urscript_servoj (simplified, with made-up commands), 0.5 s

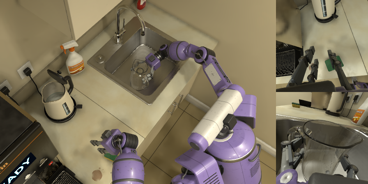R joints 101 65 -121 51 -146 -74 -130, 704 -238 860, 21 94 -27, 97 -22 0, 107. L joints 74 109 -30 134 79 -72 58, 544 306 1074, 57 8 -82, 3 -100 -8, 42. Torso joints 387. Camera 210 599 2339, 25 -43 -87, -81 -59 7
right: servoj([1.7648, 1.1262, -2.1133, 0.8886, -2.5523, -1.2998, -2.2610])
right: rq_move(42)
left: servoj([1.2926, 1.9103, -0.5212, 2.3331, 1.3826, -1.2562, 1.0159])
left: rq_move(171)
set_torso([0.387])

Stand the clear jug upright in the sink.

right: servoj([1.7767, 1.1414, -2.1220, 0.9103, -2.5650, -1.2846, -2.2643])
right: rq_move(2)
left: servoj([1.2929, 1.9121, -0.5207, 2.3342, 1.3837, -1.2557, 1.0163])
